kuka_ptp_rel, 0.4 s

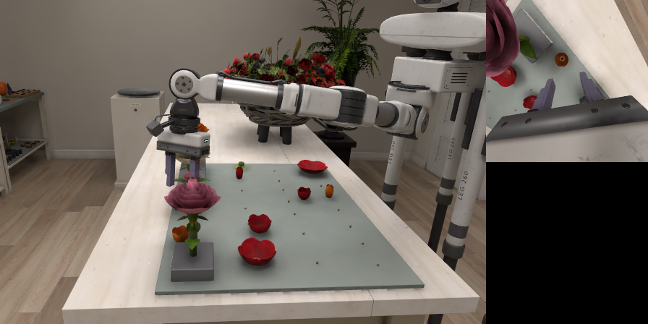R joints -32 102 93 48 -95 -93 -66, 928 105 1047, 7 9 -99, 76 -65 0, 48. Torso joints 669. Base. Camera 1036 895 1381, -29 -90 -33, -96 29 4

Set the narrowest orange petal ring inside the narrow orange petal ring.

PTP_REL {A1 -0.35, A2 -4.13, A3 3.03, A4 -0.68, A5 2.39, A6 4.18, A7 -12.19}
SET_torso({t1 -1.3})
